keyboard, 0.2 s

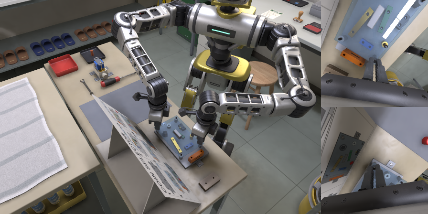R -12 753 612, 0 100 1, 17 -1 99, 7. L 157 753 538, 0 100 0, 54 0 84, 7. Base. Camera 803, 0 73 69, 100 0 0

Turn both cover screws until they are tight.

R> a1 e23 x7 L> e23 x7
